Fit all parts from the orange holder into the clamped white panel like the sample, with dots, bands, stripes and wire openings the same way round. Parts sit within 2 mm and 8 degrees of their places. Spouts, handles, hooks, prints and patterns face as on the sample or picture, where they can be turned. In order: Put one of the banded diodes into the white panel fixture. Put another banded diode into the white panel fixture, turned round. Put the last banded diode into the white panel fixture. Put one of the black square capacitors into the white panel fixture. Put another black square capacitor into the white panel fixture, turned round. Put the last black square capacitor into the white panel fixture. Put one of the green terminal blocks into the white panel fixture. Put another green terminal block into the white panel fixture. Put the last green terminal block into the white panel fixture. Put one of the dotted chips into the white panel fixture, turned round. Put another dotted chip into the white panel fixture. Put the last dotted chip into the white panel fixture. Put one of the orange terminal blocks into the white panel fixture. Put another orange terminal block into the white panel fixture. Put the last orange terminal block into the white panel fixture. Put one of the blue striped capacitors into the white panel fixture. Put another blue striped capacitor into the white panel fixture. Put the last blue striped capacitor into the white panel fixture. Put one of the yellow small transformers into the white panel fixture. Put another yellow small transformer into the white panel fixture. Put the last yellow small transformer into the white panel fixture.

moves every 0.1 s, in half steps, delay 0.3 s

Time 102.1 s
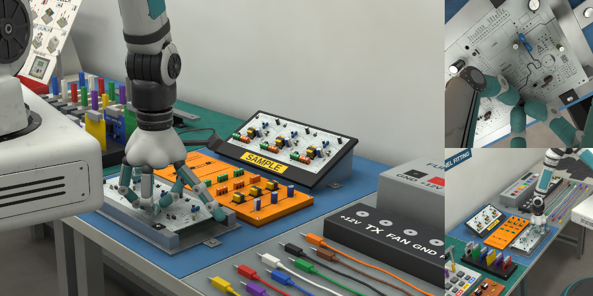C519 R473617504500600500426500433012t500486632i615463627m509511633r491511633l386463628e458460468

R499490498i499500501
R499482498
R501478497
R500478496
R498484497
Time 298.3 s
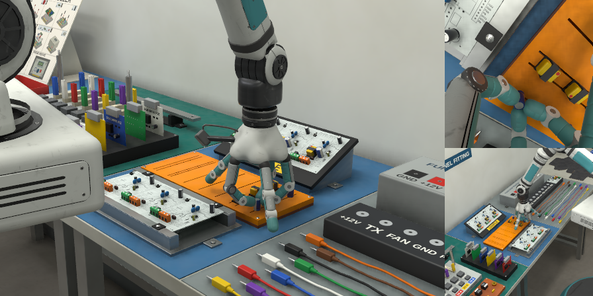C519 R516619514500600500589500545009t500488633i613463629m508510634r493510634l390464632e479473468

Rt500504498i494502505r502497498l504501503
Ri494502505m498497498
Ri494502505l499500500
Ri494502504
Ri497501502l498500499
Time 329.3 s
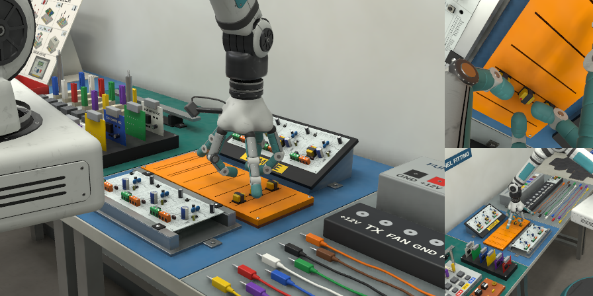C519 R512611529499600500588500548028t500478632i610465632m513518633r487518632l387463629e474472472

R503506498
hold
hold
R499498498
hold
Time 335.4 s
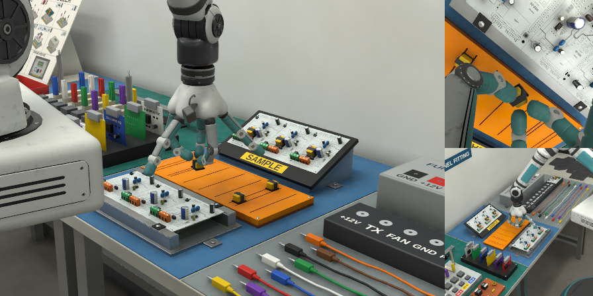C519 R488605531499600499445500583019t500483633i611464630m510514633r490514632l388463630e461465472

R446498499500424500500
R446498499500426500500
R446498499500426500500
R446498499500424500500
R446498499500424500500
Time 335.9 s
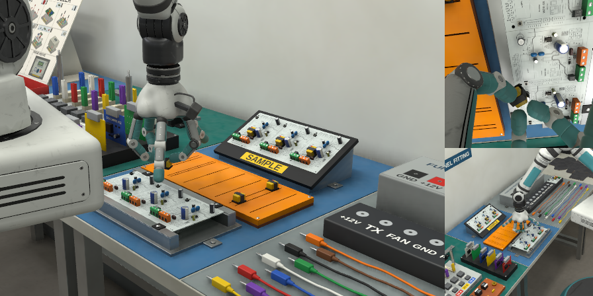C519 R473606532500600499403500525019t500483633i611464630m510514633r490514632l388463630e453462472

R449498499500428500500
R455506498500436500500
R462514499500448500500
R476524498500468500500
R492530498500488500500
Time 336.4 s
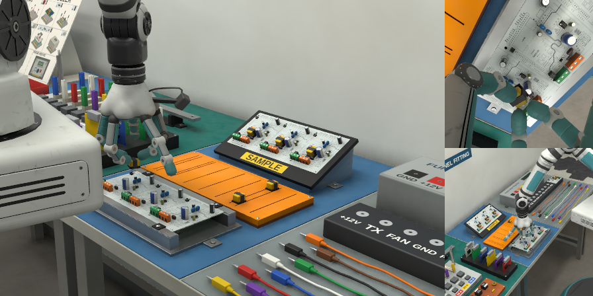C519 R458606532501600499411500455019t500483633i611464630m510514633r490514632l388463630e446461473

R498526497
R499518498501500502500
R499508498
hold
hold
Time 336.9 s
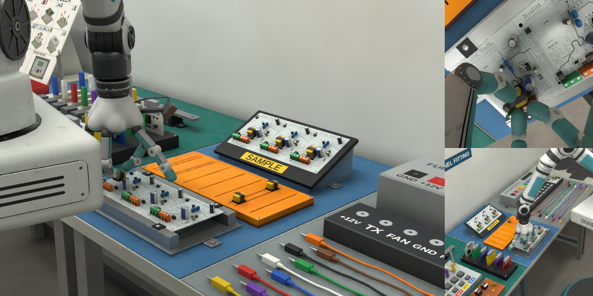C519 R453612532502600498426500433019t500483633i611464630m510514633r490514632l388463630e444465477

hold
hold
R499502498
R499506498
hold
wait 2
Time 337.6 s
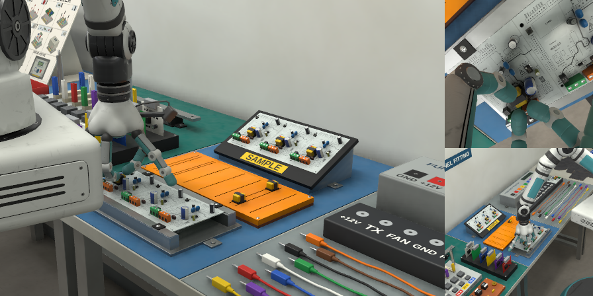C519 R453614532501600499426500433019t500483633i611464630m510514633r490514632l388463630e444466478

R499500498
R499502498
R499502498
hold
hold
Rt500501499m499499499
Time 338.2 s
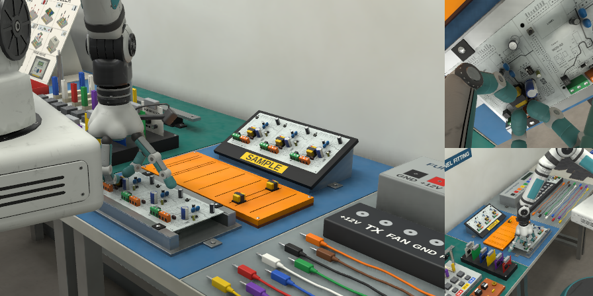C519 R453615532501600499426500433019t500483633i611464630m510514633r490514632l388463630e444466478

Rt500501500m500499500r500499500l499500500
R499494498t500499500m500501500r500501500
R501488497m501501500r499501500
R501480497t500498500l500500501
R500474496m501501500l501500501
R498478497i501500500l499500500
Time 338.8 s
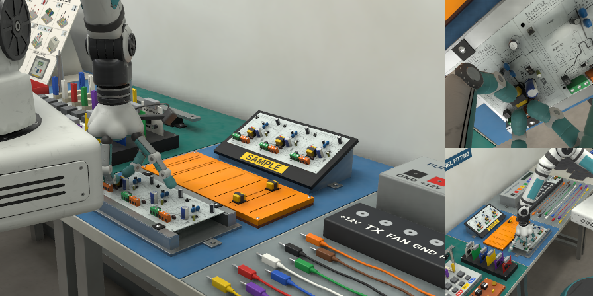C519 R453615532501600499426500433019t500483633i611464630m510514633r490514632l388464630e444466478

hold
R499496498
hold
hold
R513498499t500497499m502503499r498503500
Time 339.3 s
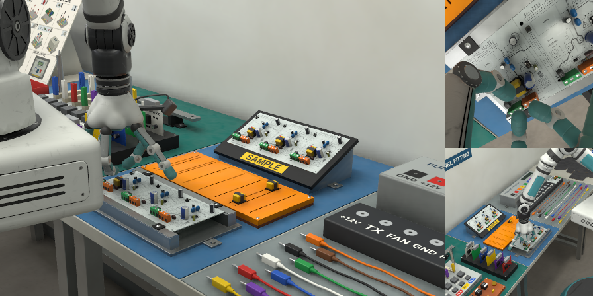C519 R453611532501600499426500433022t500481633i613463629m511515633r489515632l388464630e443464476

R530498499t500497499
R547498501t500498500
R561498502
R575498503
R585498504
R593498505
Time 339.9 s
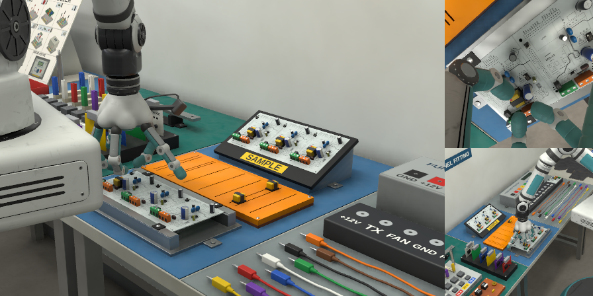C519 R459611533501600499426500433027t500478632i612464629m513518632r487518632l387463629e447464476

R594498504502500499500
R596498503
R597496504
R595498505
R595498505502500499500
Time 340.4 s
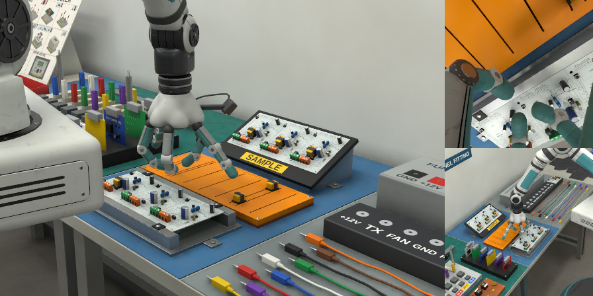C519 R482611534500600499426500433028t500478633i612464629m513518632r487518632l387463629e459468476

R592502503
R589502502
R578504504500500500500
R564506503
R542512501502500499500
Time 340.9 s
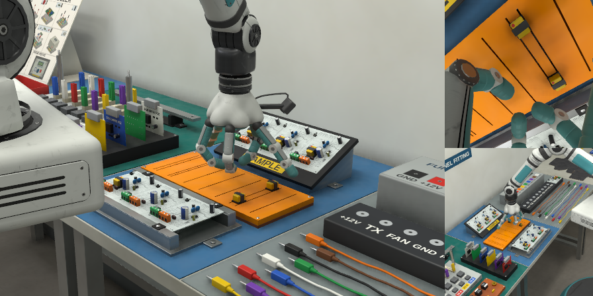C519 R509611536500600500426500433028t500478633i612464629m513518632r487518632l387463629e472475475

R525514499
R509508499
R501502497
hold
hold
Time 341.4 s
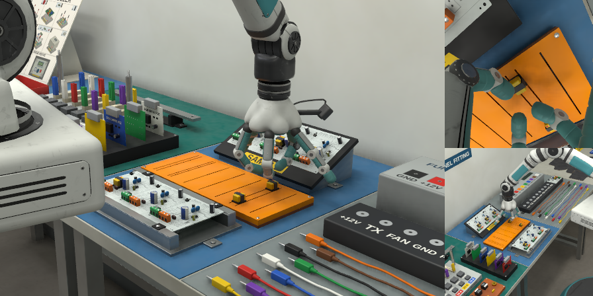C519 R525614537500600500426500433028t500478633i612464629m513518632r487518632l387463629e480483476

hold
R499508498
R499518498t500503498i499500501m499498499r501498499l501500501
R499520498t500502500i500500499m499499500r501499500l499500500
R499514498t500502499i500499500m499499499r501499499l501500500
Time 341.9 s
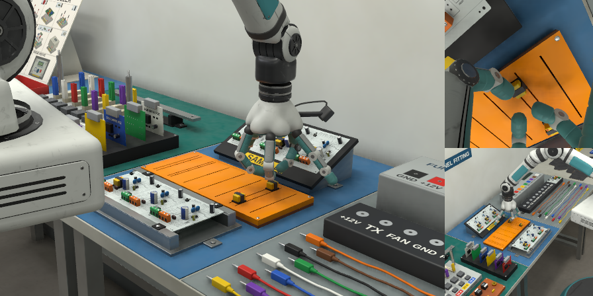C519 R525615537500600500426500433028t500478633i612464629m513518632r487518632l387463629e480483476

R498508497t500505497i496501503m497496497r503496497l503501503
Rt500499500i501500499m500500501r500500501l500500499
Rt500502499i498501502m498498499r502498499l499500499
Rt500497502i503499498m501501502r499501502l496499496
Rt500500502m500500501r500500501l497499497
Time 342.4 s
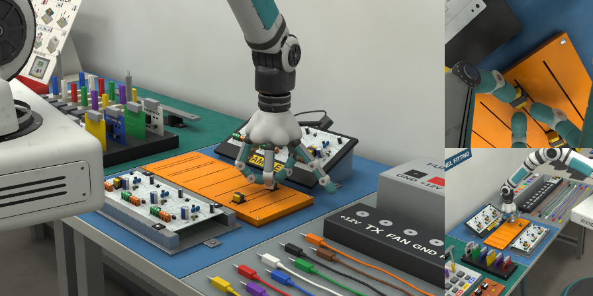C519 R525619537500600500426500433021t500482630i611464631m511516631r489516631l390464632e481486477

Rt500503502m498497501r502497501
R499496498l497499497
Rt500505500m497496500r503496500
Rt500501498m500500499r500499499
Rt500502498i499500501m499499498r501498498l499500499
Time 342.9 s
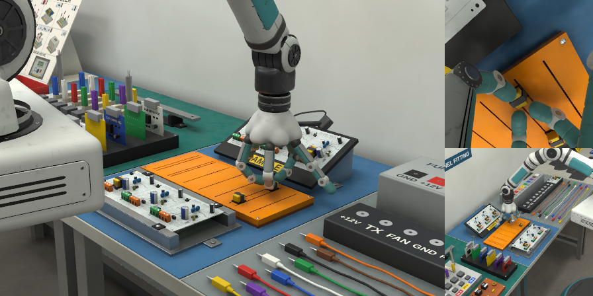C519 R525619537500600500426500433020t500483633i612464630m511515632r490515633l390464632e481486477

Ri497501502l501500501
Rt500503498i497501503m499498498l502500501
Rt500503499i497501503m499498499l501500501
Ri495502504l501500501
Ri497501502r502497498l503501502
Rl501501501
